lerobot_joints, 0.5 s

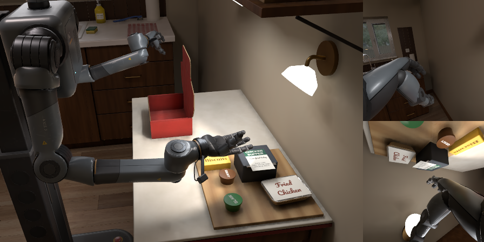R joints -6 15 0 91 -63 20 -64, 624 -293 231, 88 -12 45, 41 66 -63, 96, tips 17 -37 106, 32 130 107, 6 131 107, -20 131 104. L joints -16 20 7 120 -43 -68 98, 458 530 275, 57 41 -71, 1 -87 -50, 62, tips 17 -8 124, 27 -86 125, 6 -86 125, -13 -40 67. Torso joints 779. Base. Camera 311 -1103 770, 12 86 -49, 99 -16 -3
{"right_j1.pos": -6.4, "right_j2.pos": 14.5, "right_j3.pos": -0.1, "right_j4.pos": 90.9, "right_j5.pos": -62.8, "right_j6.pos": 19.6, "right_j7.pos": -64.4, "right_grip.pos": 100, "right_thumb_x.pos": 16.6, "right_thumb_y.pos": -36.9, "right_thumb_z.pos": 106.2, "right_index_x.pos": 31.8, "right_index_y.pos": 129.5, "right_index_z.pos": 106.8, "right_middle_x.pos": 5.6, "right_middle_y.pos": 130.8, "right_middle_z.pos": 107.4, "right_ring_x.pos": -20.5, "right_ring_y.pos": 130.6, "right_ring_z.pos": 104.0, "left_j1.pos": -16.2, "left_j2.pos": 20.3, "left_j3.pos": 7.4, "left_j4.pos": 119.9, "left_j5.pos": -43.1, "left_j6.pos": -67.8, "left_j7.pos": 97.6, "left_grip.pos": 64, "left_thumb_x.pos": 17.0, "left_thumb_y.pos": -7.8, "left_thumb_z.pos": 124.0, "left_index_x.pos": 27.1, "left_index_y.pos": -86.2, "left_index_z.pos": 124.7, "left_middle_x.pos": 5.6, "left_middle_y.pos": -86.1, "left_middle_z.pos": 124.6, "left_ring_x.pos": -13.1, "left_ring_y.pos": -40.3, "left_ring_z.pos": 66.5, "t1.pos": 779.2, "forward.pos": 0.0, "left.pos": 0.0, "turn_left.pos": 0.0}

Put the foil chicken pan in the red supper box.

{"right_j1.pos": -2.7, "right_j2.pos": 22.3, "right_j3.pos": -7.0, "right_j4.pos": 91.8, "right_j5.pos": -51.0, "right_j6.pos": 6.9, "right_j7.pos": -30.9, "right_grip.pos": 100, "right_thumb_x.pos": 16.7, "right_thumb_y.pos": -37.0, "right_thumb_z.pos": 106.2, "right_index_x.pos": 32.0, "right_index_y.pos": 129.5, "right_index_z.pos": 106.8, "right_middle_x.pos": 5.6, "right_middle_y.pos": 130.8, "right_middle_z.pos": 107.3, "right_ring_x.pos": -20.6, "right_ring_y.pos": 130.6, "right_ring_z.pos": 103.9, "left_j1.pos": -12.9, "left_j2.pos": 34.3, "left_j3.pos": 9.2, "left_j4.pos": 124.2, "left_j5.pos": -14.1, "left_j6.pos": -81.1, "left_j7.pos": 59.1, "left_grip.pos": 65, "left_thumb_x.pos": 17.1, "left_thumb_y.pos": -7.6, "left_thumb_z.pos": 124.0, "left_index_x.pos": 26.8, "left_index_y.pos": -86.5, "left_index_z.pos": 124.7, "left_middle_x.pos": 5.6, "left_middle_y.pos": -86.5, "left_middle_z.pos": 125.1, "left_ring_x.pos": -13.1, "left_ring_y.pos": -40.3, "left_ring_z.pos": 66.6, "t1.pos": 779.1, "forward.pos": -0.1, "left.pos": 0.0, "turn_left.pos": 0.0}
